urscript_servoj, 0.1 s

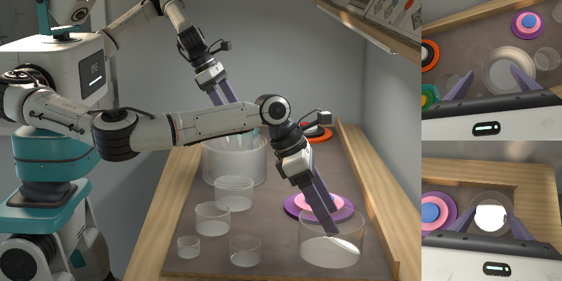R joints 82 34 -74 57 -115 70 -153, 725 -317 94, 48 -3 -88, -8 -100 0, 90. L joints 130 39 -124 119 -95 57 -108, 504 143 168, 49 -8 -87, -15 -99 1, 107. Torso joints 384. Base. Camera 597 -1339 603, -11 94 -32, 99 11 -2
servoj([1.4248, 0.5937, -1.2900, 0.9943, -2.0026, 1.2171, -2.6622]) # right
rq_move(76) # right
servoj([2.2753, 0.6722, -2.1658, 2.0826, -1.6563, 1.0026, -1.8817]) # left
rq_move(41) # left
set_torso([0.384])
set_base([0.000, 0.000, 0.0000])

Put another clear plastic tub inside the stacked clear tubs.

servoj([1.4209, 0.5945, -1.2910, 0.9947, -2.0034, 1.2133, -2.6613]) # right
rq_move(48) # right
servoj([2.2929, 0.7798, -2.1881, 2.0456, -1.5766, 1.0691, -1.9932]) # left
rq_move(109) # left
set_base([0.000, 0.000, -0.0003])
